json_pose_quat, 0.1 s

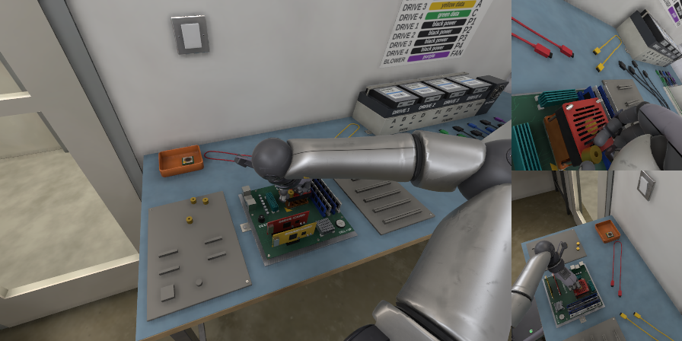R 401 -305 59, 0 1 -100, 25 -97 -1, 11, tips 14 23 90, 15 55 91, 5 36 62, -8 34 55. Base. Head -30 42. Camera 123 -43 476, 64 -37 -67, -50 -87 0
{"arm": {"position": [0.401, -0.305, 0.059], "rotation": [0.004, -0.992, -0.126, -0.001], "gripper": 0.011, "thumb": [0.014, 0.023, 0.090], "index": [0.015, 0.055, 0.091], "middle": [0.005, 0.036, 0.062], "ring": [-0.008, 0.034, 0.055]}, "base": [0.000, 0.000, 0.000], "head": [-0.525, 0.732]}

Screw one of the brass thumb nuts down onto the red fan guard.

{"arm": {"position": [0.403, -0.303, 0.058], "rotation": [0.001, -0.912, -0.411, 0.002], "middle": [0.005, 0.037, 0.061]}, "head": [-0.527, 0.732]}
